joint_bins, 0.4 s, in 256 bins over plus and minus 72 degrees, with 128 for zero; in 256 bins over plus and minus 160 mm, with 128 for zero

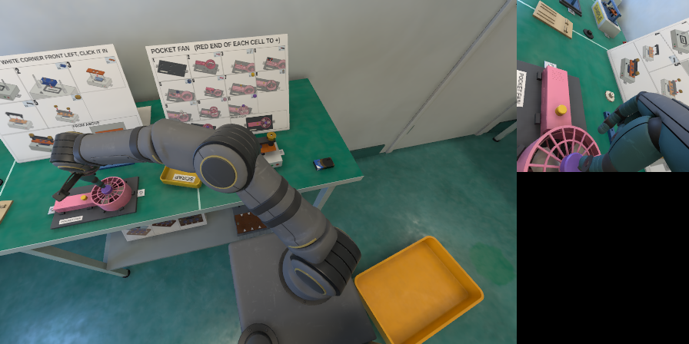R joints -37 46 34 67 -46 42 36, 402 507 80, 0 -1 -100, 71 71 -1, 20, tips 13 18 105, 12 64 105, 6 37 62. Torso joints 441. Base. Camera 8 144 599, 52 -13 -84, -23 -97 0

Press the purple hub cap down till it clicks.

134 117 131 138 132 128 127 68 128 125 128 128 128 128 128 128 128 128 128 128 128
